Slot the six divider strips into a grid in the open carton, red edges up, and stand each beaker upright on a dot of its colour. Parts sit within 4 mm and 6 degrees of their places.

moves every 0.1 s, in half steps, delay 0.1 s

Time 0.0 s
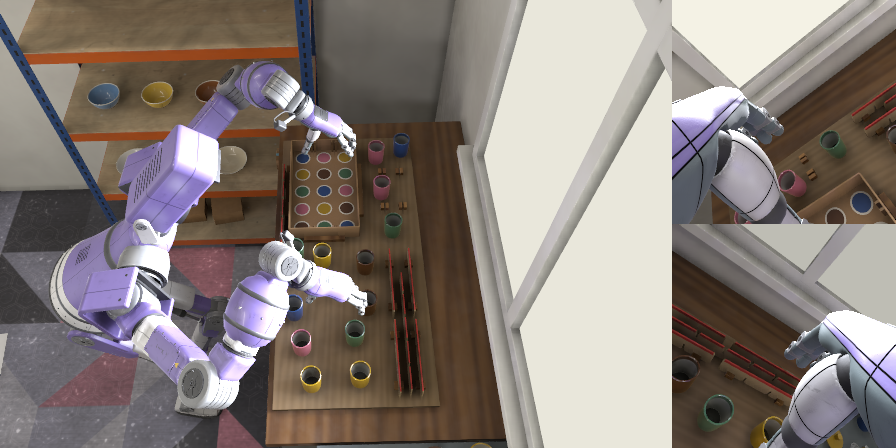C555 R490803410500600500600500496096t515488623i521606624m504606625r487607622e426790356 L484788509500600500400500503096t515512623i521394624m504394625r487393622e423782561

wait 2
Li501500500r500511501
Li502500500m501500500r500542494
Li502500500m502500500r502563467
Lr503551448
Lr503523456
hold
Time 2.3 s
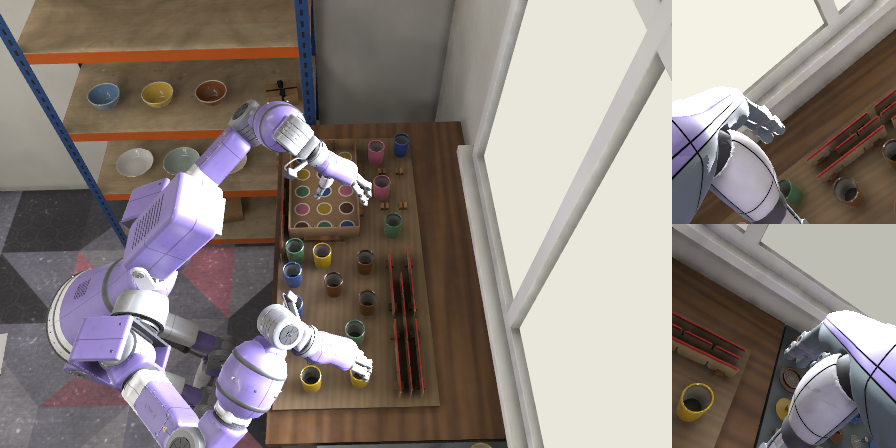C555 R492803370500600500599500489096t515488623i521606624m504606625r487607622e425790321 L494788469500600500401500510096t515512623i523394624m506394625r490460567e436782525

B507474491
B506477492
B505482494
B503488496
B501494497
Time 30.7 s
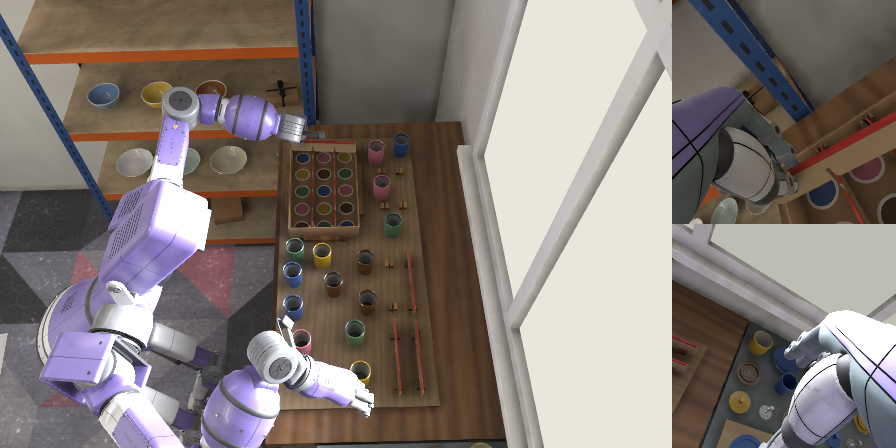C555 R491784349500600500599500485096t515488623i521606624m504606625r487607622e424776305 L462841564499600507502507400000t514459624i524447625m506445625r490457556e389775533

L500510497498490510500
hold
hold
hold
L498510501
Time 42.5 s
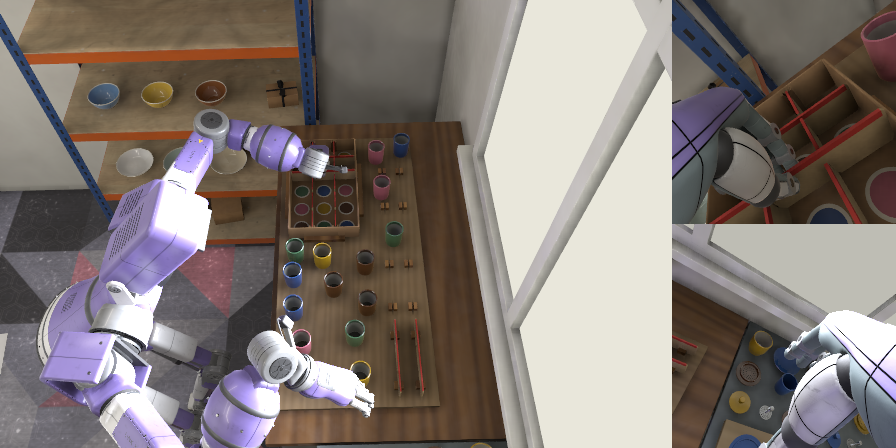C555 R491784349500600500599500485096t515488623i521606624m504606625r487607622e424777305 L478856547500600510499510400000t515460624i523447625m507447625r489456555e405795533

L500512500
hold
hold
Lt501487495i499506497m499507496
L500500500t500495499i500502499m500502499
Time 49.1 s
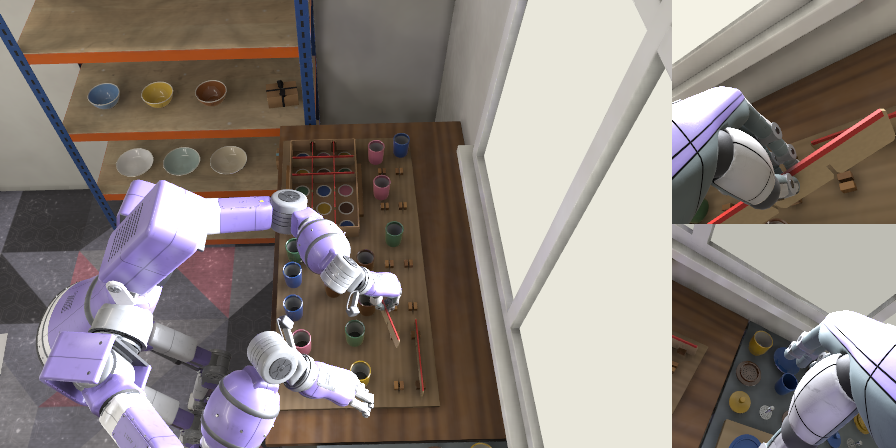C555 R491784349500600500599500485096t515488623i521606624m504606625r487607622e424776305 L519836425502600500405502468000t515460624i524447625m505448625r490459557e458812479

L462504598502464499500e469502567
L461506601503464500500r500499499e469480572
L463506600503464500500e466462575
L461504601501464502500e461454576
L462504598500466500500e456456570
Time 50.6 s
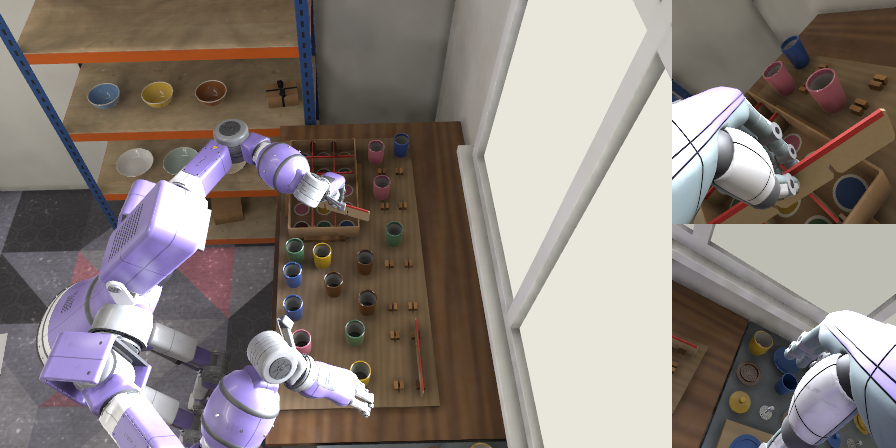C555 R491784349500600500599500485096t515488623i521606624m504606625r487607622e424777305 L488839508502600505465505407000t515460624i524447625m505448625r490457556e418798528

L467510586503468500500
L473510571502464499500
L482510548502468499500
L490510529503472500500
L496508511501484502500
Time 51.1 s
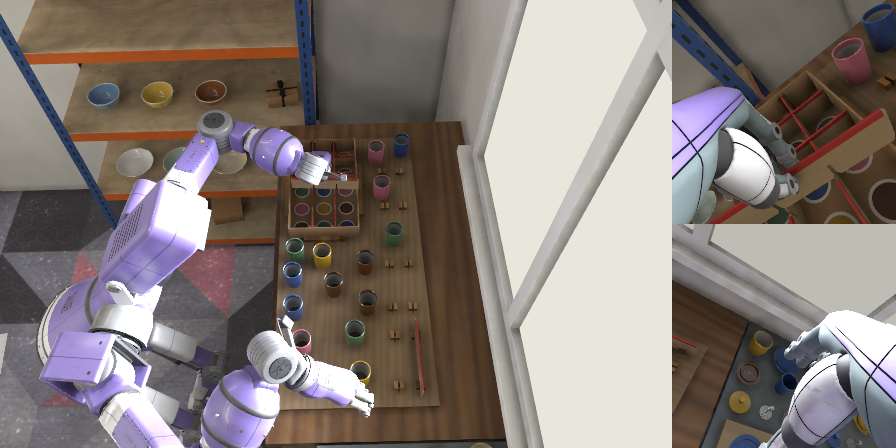C555 R491784349500600500599500485096t515488623i521606624m504606625r487607622e424777305 L480842529501600506495506400000t515460624i524447625m505448625r490457556e409795532

hold
L500500500
hold
L499500498502500499500
L495504497504504492500
L492508496505506488500t501483493
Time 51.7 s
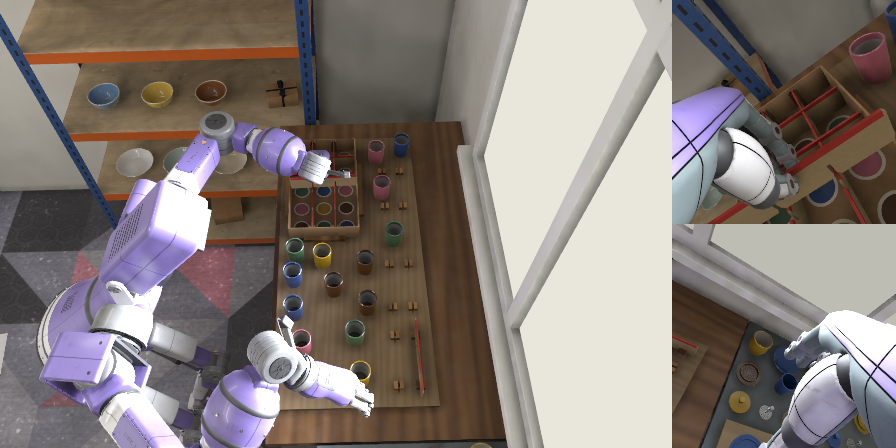C555 R491784349500600500599500485096t515488623i521606624m504606625r487607622e424777305 L479843530500600507502507400000t515460624i524447625m505448625r490457556e410795531

L493514498505504491500
L497522500
L497522500
L496522501
L498522501500500503500
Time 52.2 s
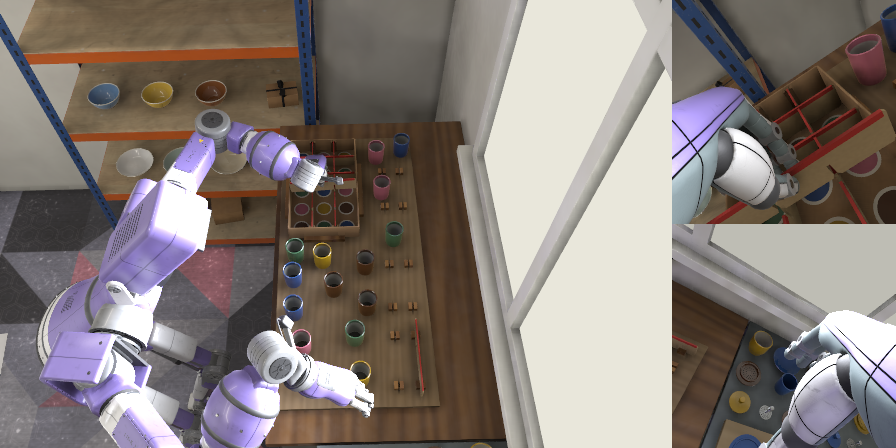C555 R491784349500600500599500485096t515488623i521606624m504606625r487607622e424777305 L478847530507599510500510401000t515460624i524447625m505448625r490457556e407794532

L503524500499500508500
L504530499499500511500
L504534499500500510500
L503530500
L502526499
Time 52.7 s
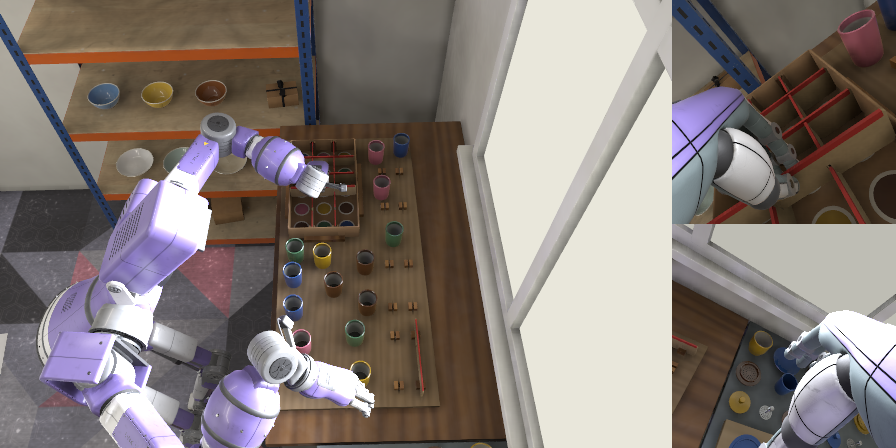C555 R491784349500600500599500485096t515488623i521606624m504606625r487607622e424777305 L478854530500599510499510401000t515460624i524447625m505448625r490457556e410797531

L500518500
L500512500
hold
Lt501484494i497510496
L500500500
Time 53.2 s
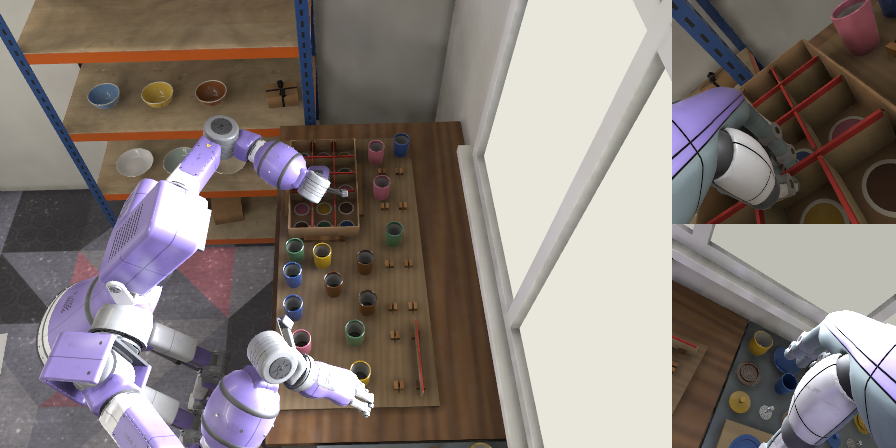C555 R491784349500600500599500485096t515488623i521606624m504606625r487607622e424777305 L478859530500599510499510401000t515460624i524447625m505448625r490457556e411799531

hold
Lt501488496i499507497m500507496
Lt500496499i500502499m500502499
L500498500t500501500i500499500m500499500
Li500498500m500499500
Lt500501500i500498500m500498500
Lt500502500i500498500m500498500
L500496500t500506500i500494500m500493500r500501502
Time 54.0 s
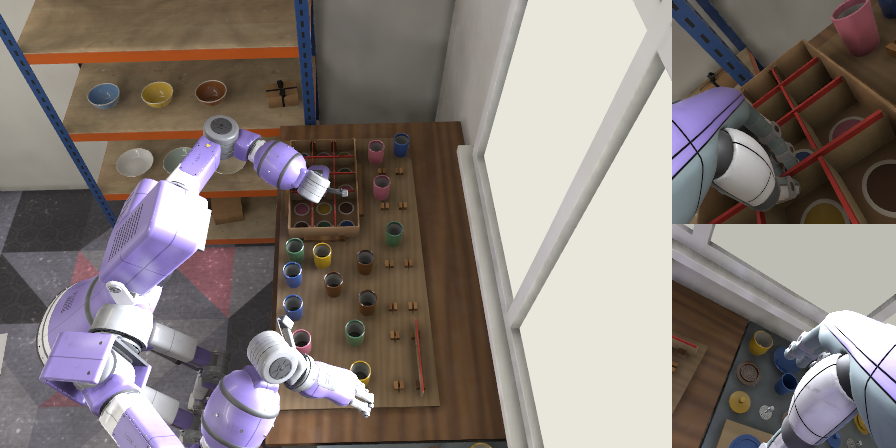C555 R491784349500600500599500485096t515488623i521606624m504606625r487607622e424777305 L478859530500599510499510401002t514462624i524445625m505446626r490457556e411799531

L502478499t501510500i500490500m500489500r500501505
L503458495i500491500m501490500r500503506
L509452480498510501500r500502506
L518458459498522501500r500501505e507492499
L529466440497530500500e516498495
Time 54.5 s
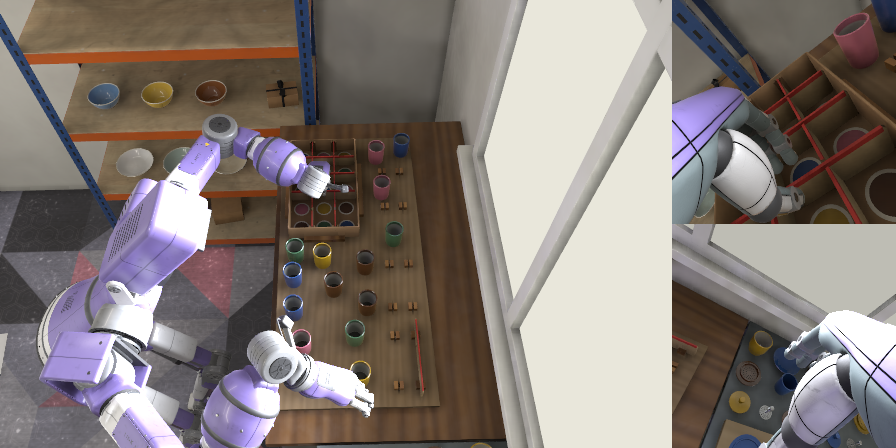C555 R491784349500600500599500485096t515488623i521606624m504606625r487607622e424777305 L479851528500599510496510401023t515472624i524435625m506434626r490460562e411798531

L537474428497534500500r500500502e530504489
L543484416498534501500
L546488408498532501500r500500501
L548494404497530500500
L546496405497526500500
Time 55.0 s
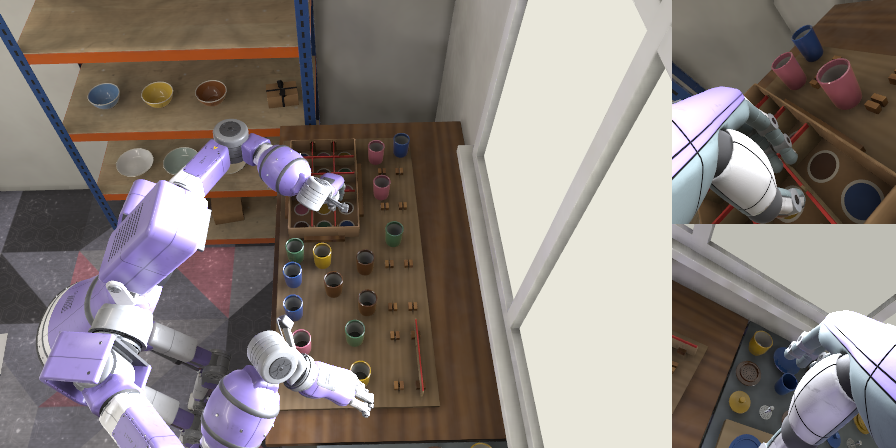C555 R491784349500600500599500485096t515488623i521606624m504606625r487607622e424777305 L490845507502600508466508406024t515473624i524434625m506433626r490460566e421800527

L548500404497524500500
L549502405498524501500e563516451
L548504404498528501500e557508453
L548504404497530500500
L546504405497532500500
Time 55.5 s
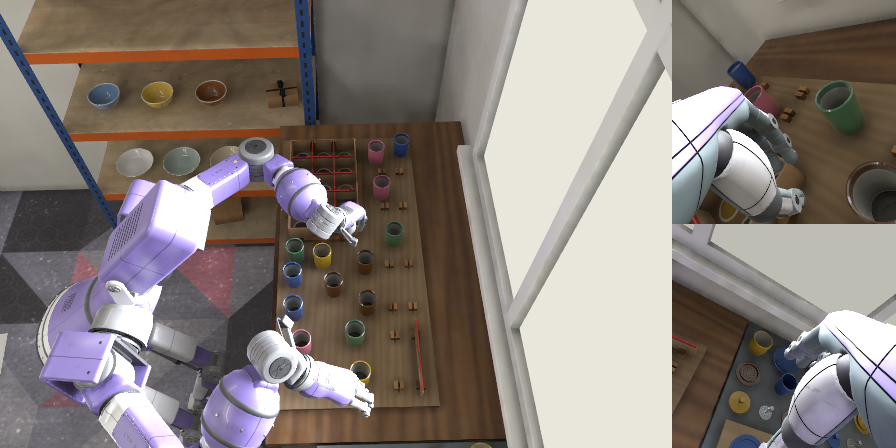C555 R491784349500600500599500485096t515488623i521606624m504606625r487607622e424776305 L503845481503600506444506417024t515473624i524434625m506433626r490460566e438804514

L546504405498534501500
L548504404498534501500
L548502407497532500500
L548504404497532500500e539498440
L548504404497530500500e538496436
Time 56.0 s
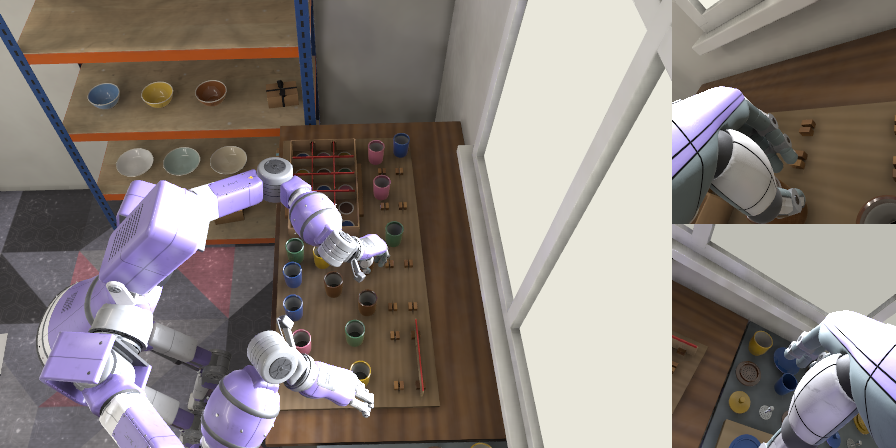C555 R491784349500600500599500485096t515488623i521606624m504606625r487607622e424776305 L515845454503600503421504438024t515473624i524434625m506433626r490460566e450807499

L546504405498524501500e535498430
L546506405498522501500e533500424
L548506404497522500500e529498419
L546508408497524500500e524496421
L546512405498528501500
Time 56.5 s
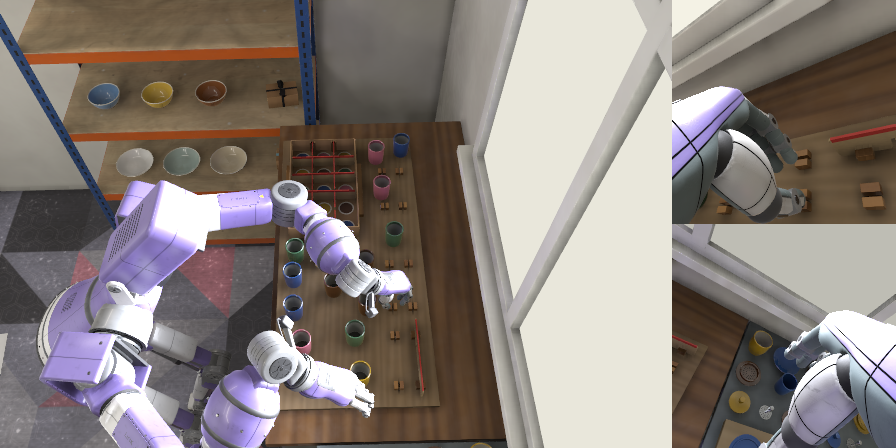C555 R491784349500600500599500485096t515488623i521606624m504606625r487607622e424776305 L528847428502600501409502459024t515473624i524434625m506433626r490460566e460806478

L546514408500530500500
L542514419499532498500
L537518431498534501500
L524522454498530501500
L514522473497522500500
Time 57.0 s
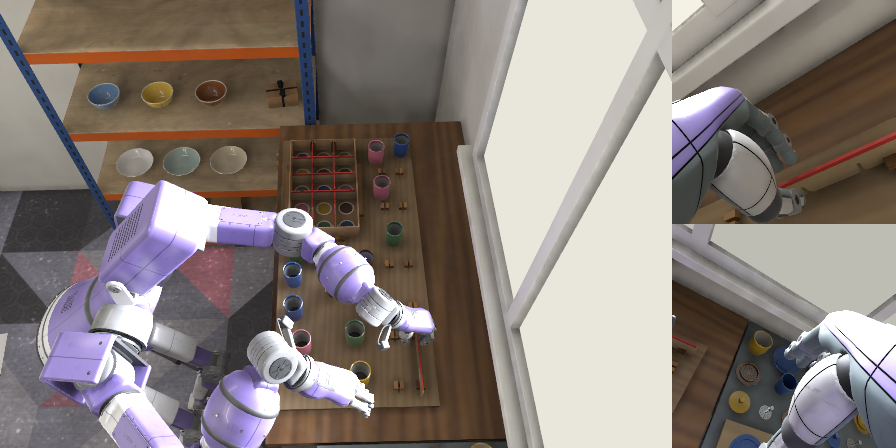C555 R491784349500600500599500485096t515488623i521606624m504606625r487607622e424776305 L540850404500600501401500487024t515473624i524434625m506433626r490460566e463805456

L508516488499512498500
hold
hold
L500500503
L500502503t500498500i500502500m500504500
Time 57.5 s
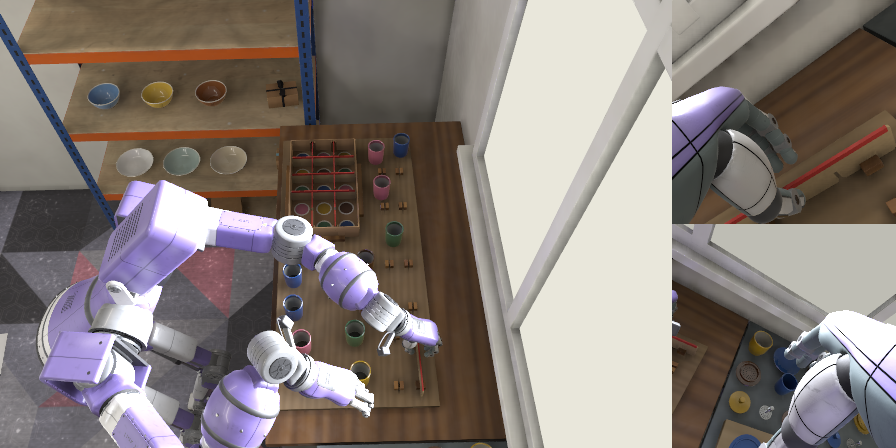C555 R491784349500600500599500485096t515488623i521606624m504606625r487607622e424776305 L542854400500600500400500498024t515473624i524434625m506433626r490460566e463806453

L500516500t500495500i500505500m500506500
L502528499498498501500
R500500500 L500526500t500496500i500505500m500506499
L500518500t500496500i500505500m500506500
L500510500t500496500i500505500m500505500
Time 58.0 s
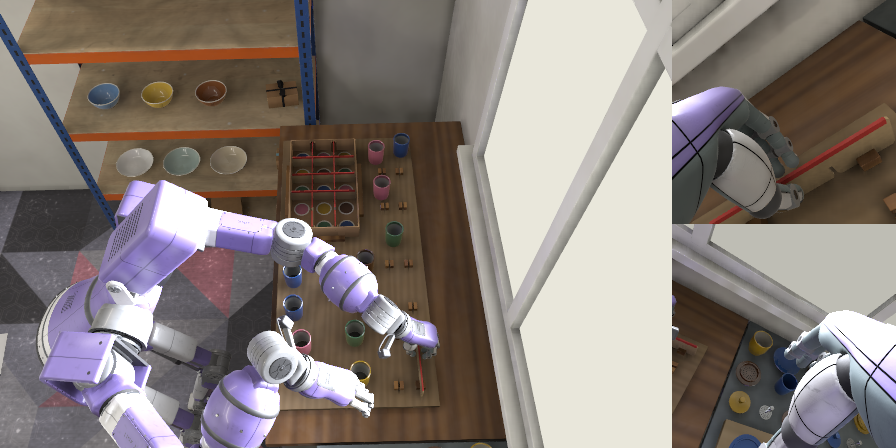C555 R491784349500600500599500485096t515488623i521606624m504606625r487607622e424776305 L542858400500600500400500497014t515468624i524439625m506440625r490460566e462809452

Lt500496500i500505500m500505500
Lt500496500i500505500m500506500
Lt500496500i500505500
Lt500496500i500505500m500501500
L500496500t500494498i499503499m500503498r500500499
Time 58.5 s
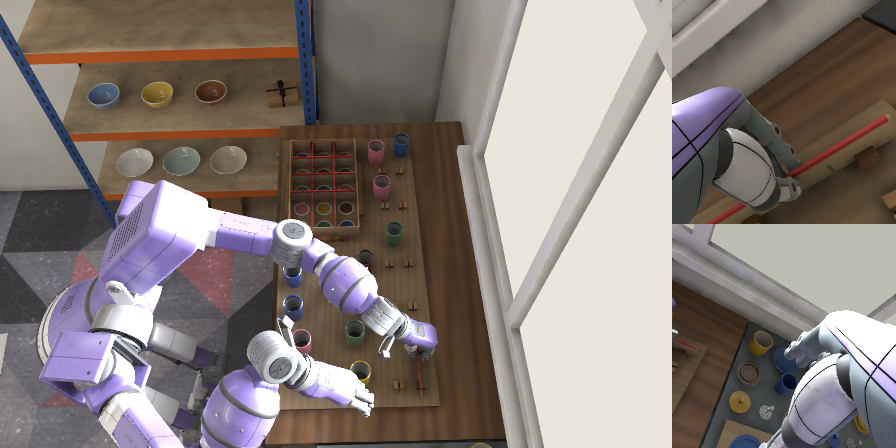C555 R491784349500600500599500485096t515488623i521606624m504606625r487607622e424776305 L542859400500600500400500497001t515463625i524446626m506447626r490460566e462809452

L500476500t501487495i498505497m499507496r500500497
L498452504t502482492i497508495m499510494
L490440519502492499500t502483493i498508496r500500497e507470528
L481444536502482499500i498510497m499510495r500500497e506472542
L472452548500474500500i498510496
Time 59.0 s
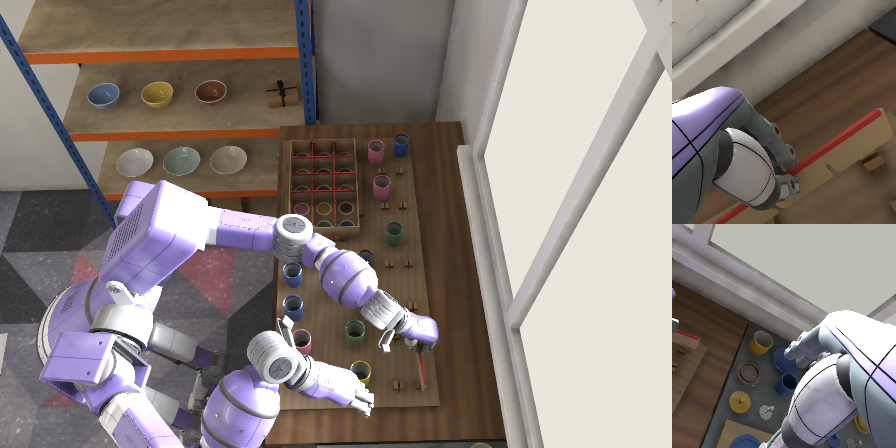C555 R491784349500600500599500485096t515488623i521606624m504606625r487607622e424776305 L541851402500600500400500494000t515460623i523447625m506448625r490460563e463805455

L467464558500466500500r500500497
L460472571500462500500
L453476582500462500500t502483494r500499497
L450482590502464499500
L446484596503466500500e479494579
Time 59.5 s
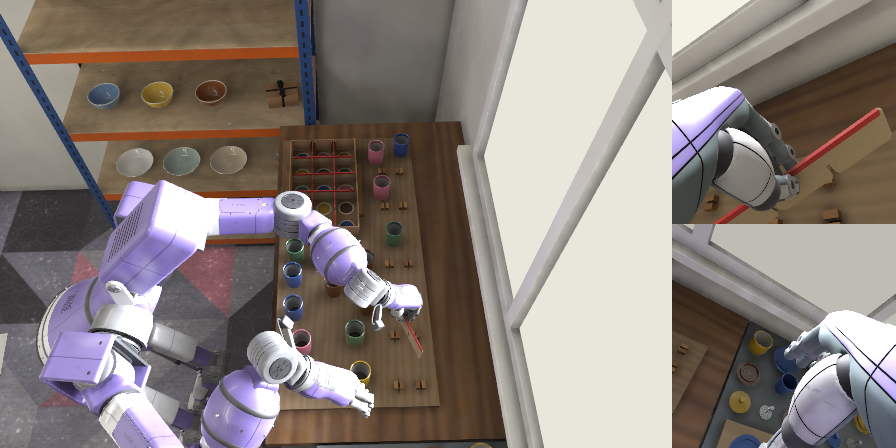C555 R491784349500600500599500485096t515488623i521606624m504606625r487607622e424776305 L531841419502600500407502464000t515461624i523448625m505449625r490459559e462803471

L446490598501470502500r500499498
L446492598501470502500
L445496597501468502500
L445498594501466502500
L446496596503462500500e464488563
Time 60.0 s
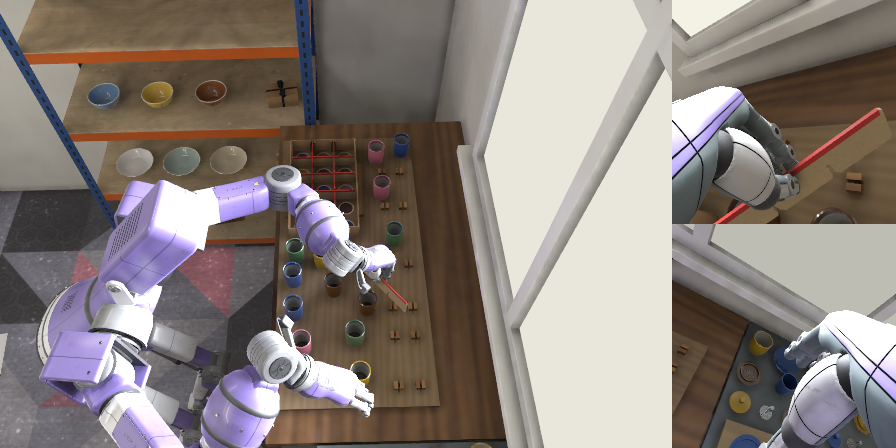C555 R491784349500600500599500485096t515488623i521606624m504606625r487607622e424776305 L517838446503600501421503439000t515461624i523447625m505449625r490458556e455804492

L448496597503462500500e461466566
L446496596501464502500e455454568
L445498597501466502500t501483493r500499500e449456565
L446498596501470502500e443468562
L446498596501474502500e437484559
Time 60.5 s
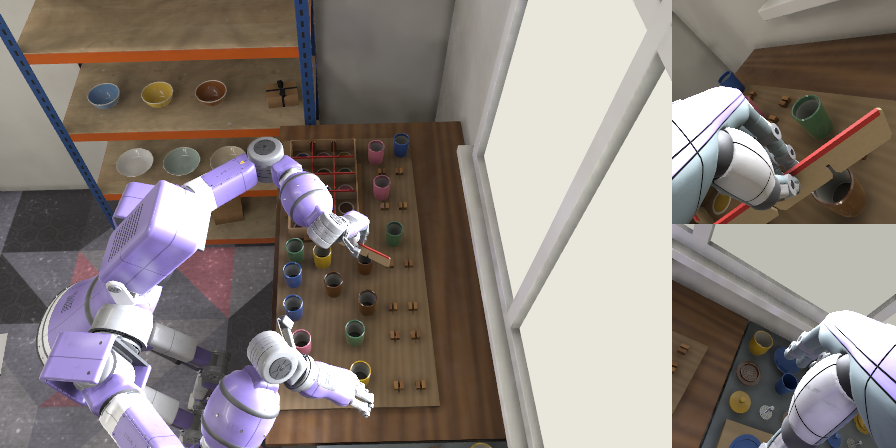C555 R491784349500600500599500485096t515488623i521606624m504606625r487607622e424777305 L502837472503600504446504416000t515461624i523447625m505449625r490458556e443795510

L446500598503472500500e435494553
L446502596503470500500
L448506591501466502500
L453510585501464502500
L460512574503462500500e461492522
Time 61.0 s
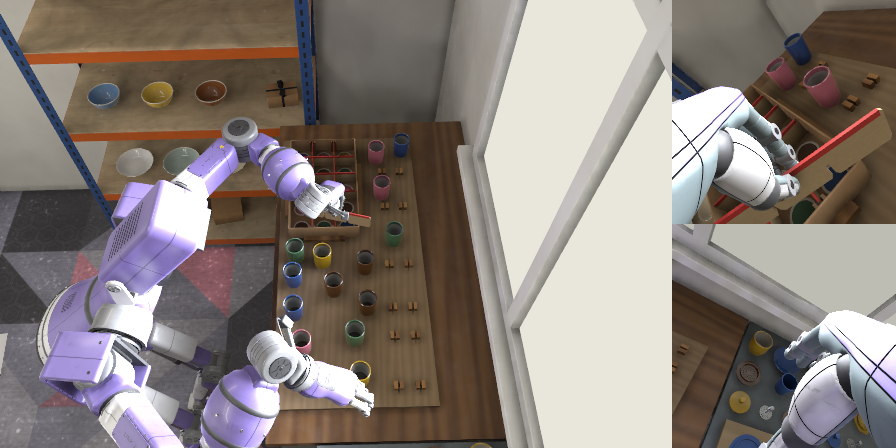C555 R491784349500600500599500485096t515488623i521606624m504606625r487607622e424776305 L487837499502600505472505404000t515461624i523447625m505449625r490457556e426793524

L467516558503464500500e473488514
L478520539503472500500e488492507
L488524523503480500500
L495516512
L498506504500496500500
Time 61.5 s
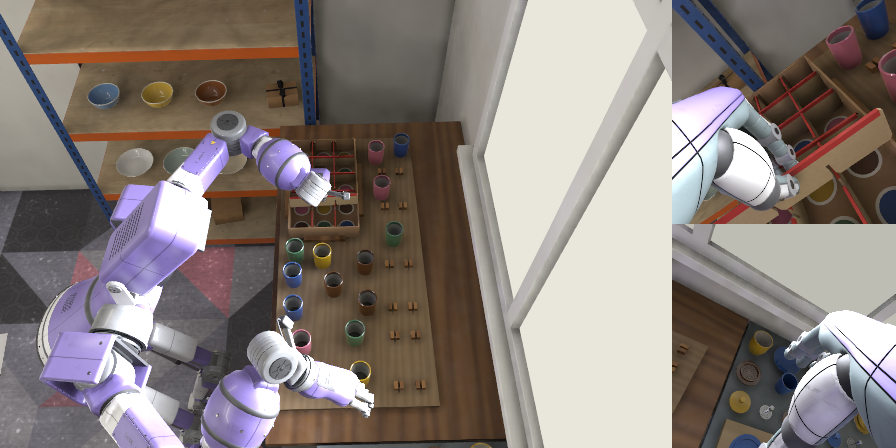C555 R491784349500600500599500485096t515488623i521606624m504606625r487607622e424777305 L480842513500600507501507400000t515461624i523447625m505449625r490457556e419792528

hold
hold
L497502497502508493500t500484494
L496504495505514488500
L496502498504510489500
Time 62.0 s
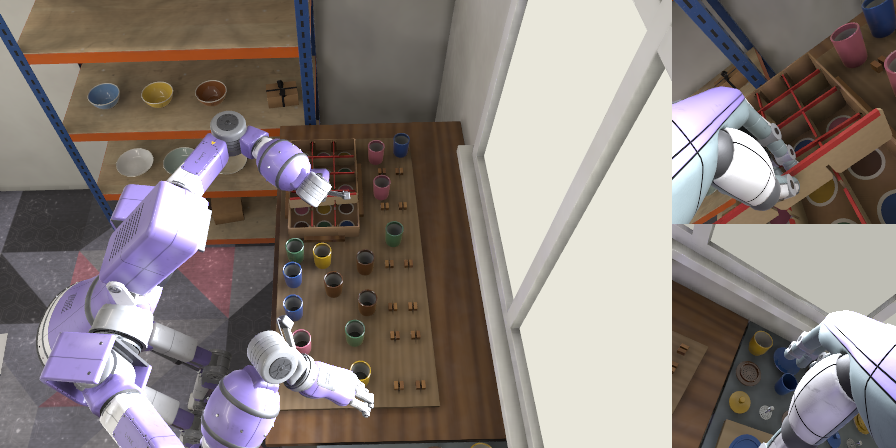C555 R491784349500600500599500485096t515488623i521606624m504606625r487607622e424777306 L479843513502600508500508400000t515461624i523447625m505449625r490457556e418792528

hold
hold
hold
L502502499501500502500
L502504499501498502500
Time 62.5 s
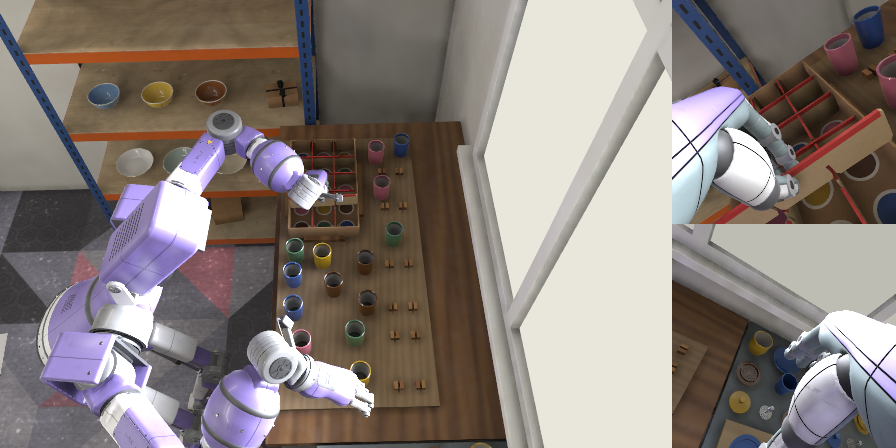C555 R491784349500600500599500485096t515488623i521606624m504606625r487607622e424777306 L479843513507599509496509400000t515461624i523448625m505449625r490457556e415793529

L500512500
L498522501
L498524501
L497520500
L497522500501500504500
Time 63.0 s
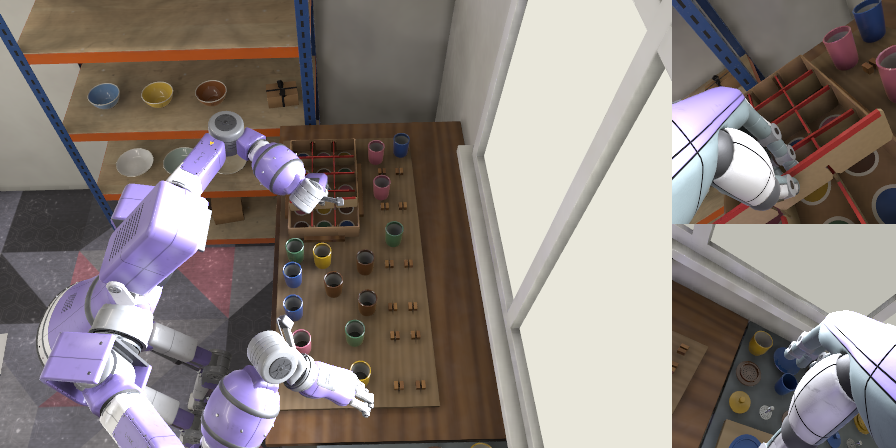C555 R491784349500600500599500485096t515488623i521606624m504606625r487607622e424777306 L479847513506599510497510401000t515461624i523448625m505449625r490457556e416793529

L503524500499500508500
L506530501499500508500
L504534499499500508500
L503530500499500506500
L500526500
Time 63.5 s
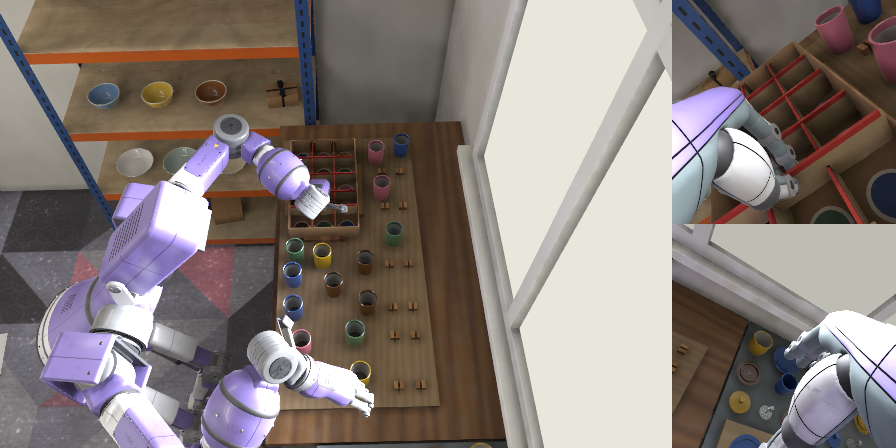C555 R491784349500600500599500485096t515488623i521606624m504606625r487607622e424777306 L479855513500600510497510401000t515461624i523448625m505448625r490457556e419795528

L500518500
L500510500
L500504500
hold
L500502500
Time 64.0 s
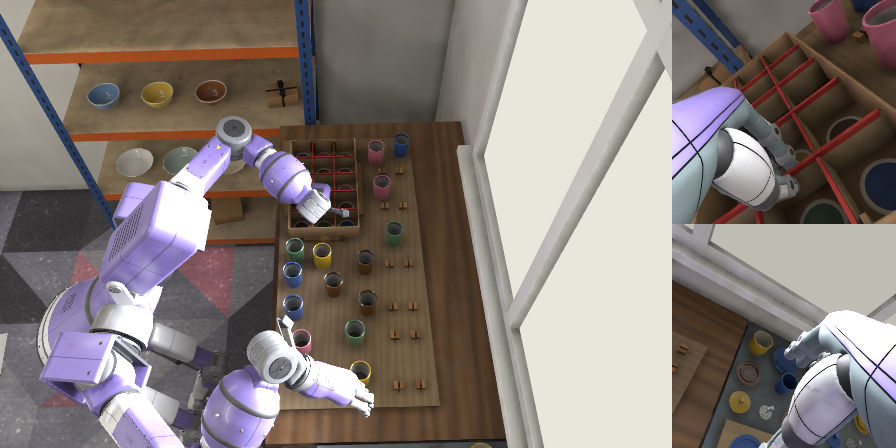C555 R491784349500600500599500485096t515488623i521606624m504606625r487607622e424777306 L479859513499600509497509401000t514461624i523448625m505448625r490457556e420796527

hold
Lt500488495i499507497m500507496
Lt500496499i500502499m500502499
L500500500t500501500i500499500m500499500
Lt500501500m500499500
Lt500502500i499498500m500498500
Lt500502500i500498500m500498500
L500496500t500506500i500493500m500493500r500501502
L500478497t500511500i500488500m500487500r500501505
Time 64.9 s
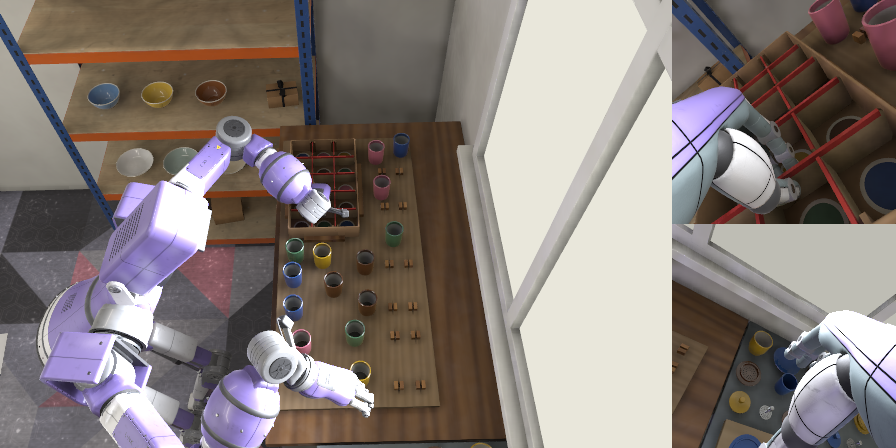C555 R491784349500600500599500485096t515488623i521606624m504606625r487607622e424777306 L479859513499600509497509400004t514464624i523445625m505445626r490457556e420796527

L499460493500502500500t500515500i500484500m501483500r500501505
L498456476500512500500t501518500i501482500m501482500r500501506
L499460454500522500500t501518500i501482500m501482500r500501505
L499470429498528501500t500513500i500487500m501487500r500501504
L497480412497532500500t500507500e530494483
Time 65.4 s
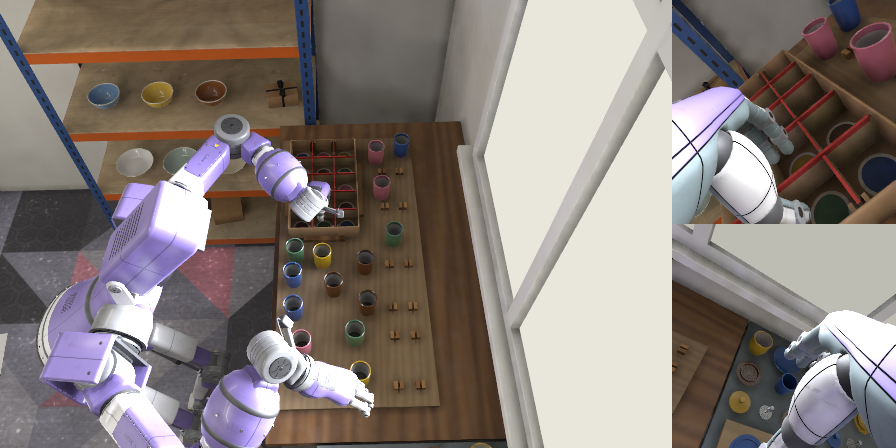C555 R491784349500600500599500485096t515488623i521606624m504606625r487607622e424777306 L479849506500600509485509402053t515487624i524420625m506420626r490459564e420794527

L497488402497530500500i500497500e542494476
L496496397498528501500m500499500e553494470
L495500396497530503500
L496500397496534501500e552492463
L496500397496536501500e556478452
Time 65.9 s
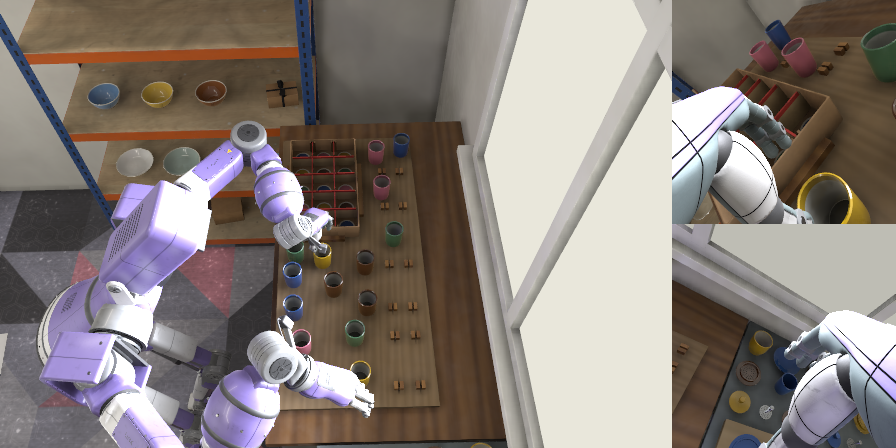C555 R491784349500600500599500485096t515488623i521606624m504606625r487607622e424777305 L478847478502600507457507410062t515492624i524415625m506415626r490459565e432793520

L495500396498536501500e561464442
L496500394497536503500e561452432
L496500394497536503500e557446428
L495498396497534503500e549454424
L495500399497532503500e544472428
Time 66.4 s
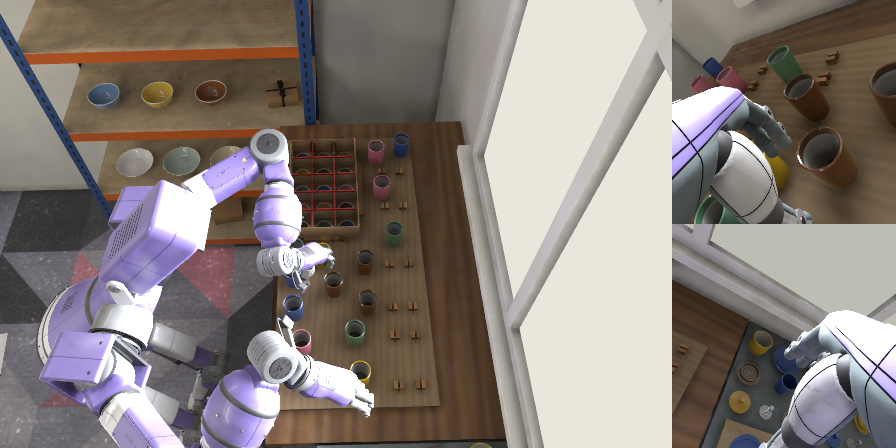C555 R491784349500600500599500485096t515488623i521606624m504606625r487607622e424776305 L476847449503600504429505430062t515492624i524415625m506415626r490459565e448783503

L497500399497530503500e540488426
L498500396497528500500e538496417
L496500397497524500500e534504418
L495500396498522501500e529502412
L495500396498524501500e523500414
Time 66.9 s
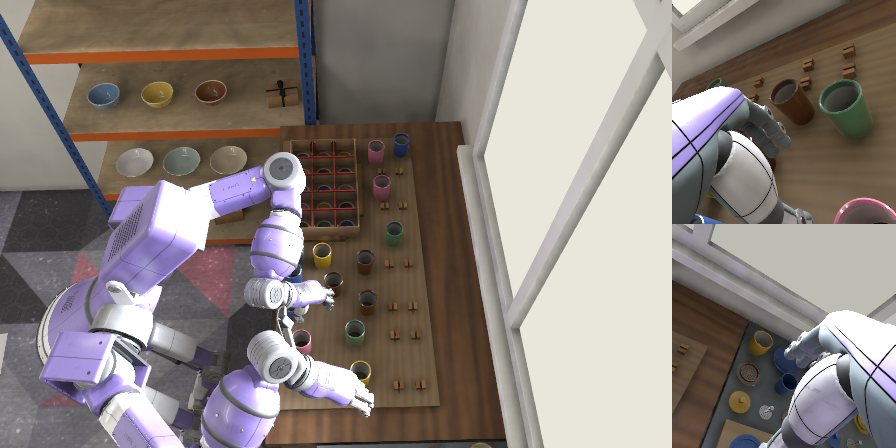C555 R491784349500600500599500485096t515488623i521606624m504606625r487607622e424776305 L475847421503600502413503450062t515492624i524415625m506415626r490459565e459779481

L496502397497526503500e517502419
L497502399497528503500e512500426
L497502402498532501500
L497502414498534501500
L498502434497534503500
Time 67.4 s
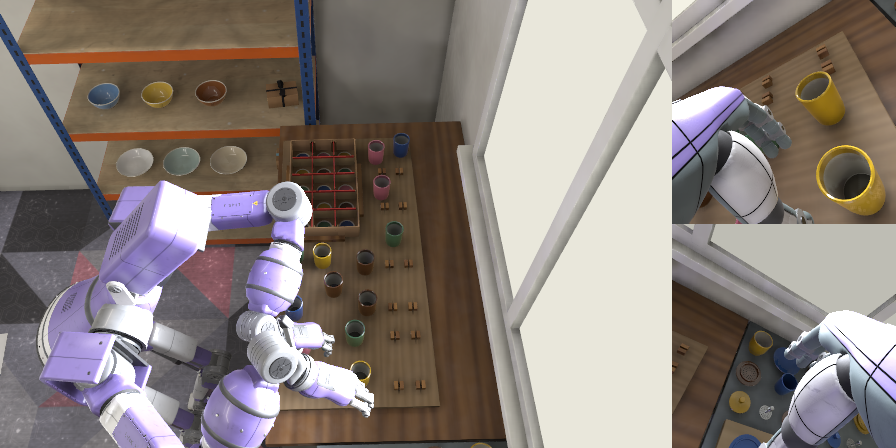C555 R491784349500600500599500485096t515488623i521606624m504606625r487607622e424777306 L474847393501600501403501475062t515492624i524415625m506415626r490459565e463779459

L499504457497532503500e502516493
L500504474497528500500
L500502490499516498500
hold
hold
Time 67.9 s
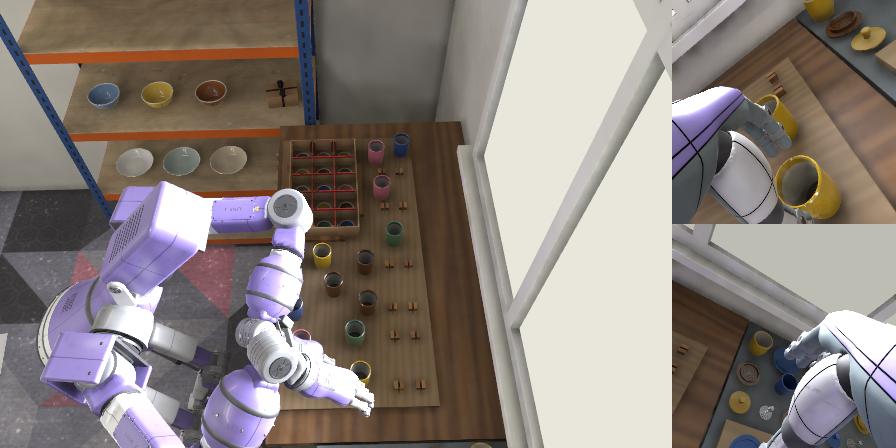C555 R491784349500600500599500485096t515488623i521606624m504606625r487607622e424777306 L473848384500600500400500498062t515492624i524415625m506415626r490459565e463782455

hold
L503516500t500493500i500506500m500506500
L504530499t500488500i500511500m500511500
L502528499t500494500i500502500m500502499
L500518500t501485498i499507499m500507498r500500498
Lt502474494i499512498m500512496r500500497
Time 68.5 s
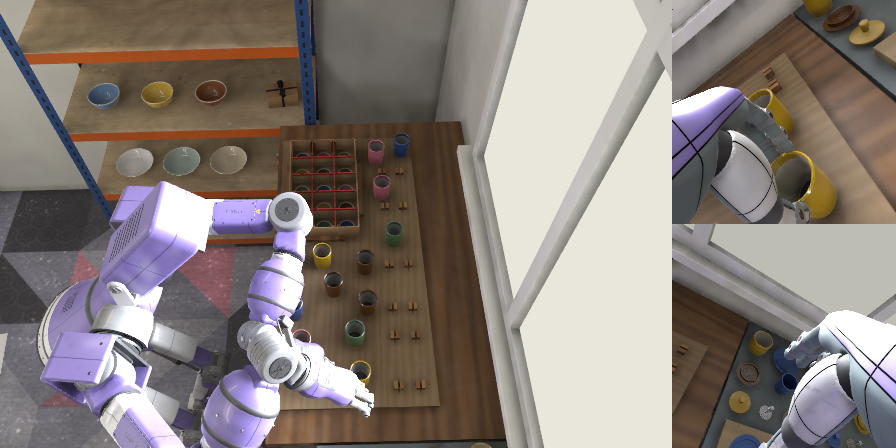C555 R491784349500600500599500485096t515488623i521606624m504606625r487607622e424777306 L474853384500600500400500498048t515484624i524422625m506422626r490459565e464785455

L500502500t503467491i499516497m500516496
Lt502469491r500500497
Lt502467491i498518497m499518496r500500497
hold
L500498500t502468491i498517497r500500497
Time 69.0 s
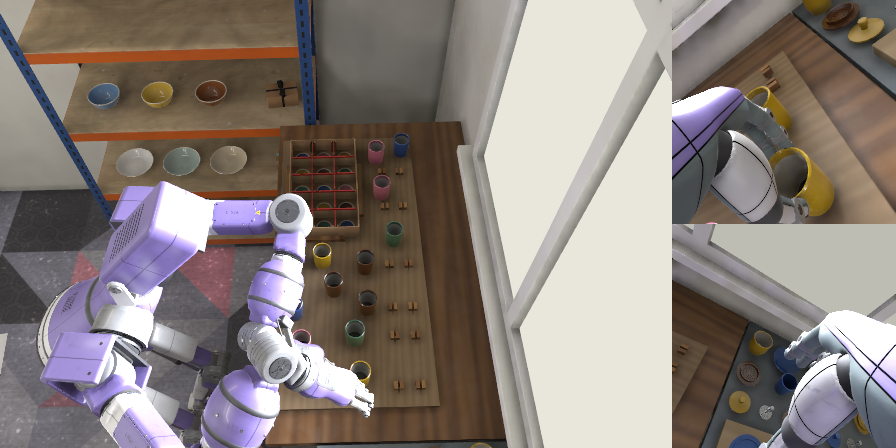C555 R491784349500600500599500485096t515488623i521606624m504606625r487607622e424777306 L474853384500600500400500498044t515481624i524423625m506422625r490459561e464785455

L500478503t502471492i498515497m500515496
L499452506t502475494i499512498m500513497r500499497e497468515
L504426520t501478495i499511498m500511497e494452531
L506414539500502500500t501480495i499510498e489448553
L509426565501504502500t501481496i499509499m500510498r500499499e485456580
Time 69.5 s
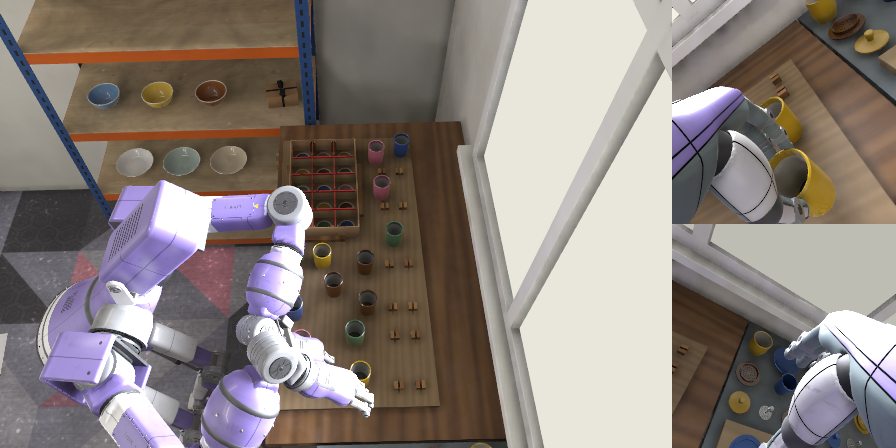C555 R491784349500600500599500485096t515488623i521606624m504606625r487607622e424776305 L474844386500600500400500498044t515482624i524423625m506423625r490459557e463779458

L513444585501506502500e479470600
L516464598500506500500t501478495i499511498m500511497r499499499e472488614
L514484602500504500500t501476495m500512497e464502614
L514496605500506500500e453508613
L512502606500506500500i498512498m500513496e443516614
